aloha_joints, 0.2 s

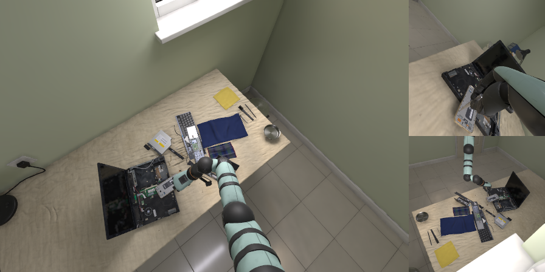R joints 31 21 39 -81 -45 -55, 388 19 881, 19 17 -97, -1 99 17, 0, tips 15 39 124, 21 54 125, 5 51 124, -12 43 55, -28 40 51. Torso joints 596. Base. Camera 246 -34 1777, 30 -22 -93, -59 -81 0
[0.538, 0.373, 0.686, -1.413, -0.788, -0.968, 0.00, 0.015, 0.039, 0.124, 0.021, 0.054, 0.125, 0.005, 0.051, 0.124, -0.012, 0.043, 0.055, -0.028, 0.040, 0.051, 0.596, 0.000, 0.000, 0.000]

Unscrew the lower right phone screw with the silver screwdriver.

[0.624, 0.285, 0.765, -1.340, -0.616, -0.674, 0.00, 0.016, 0.052, 0.119, 0.020, 0.042, 0.121, 0.005, 0.047, 0.122, -0.012, 0.042, 0.056, -0.027, 0.040, 0.051, 0.596, 0.000, 0.000, 0.000]
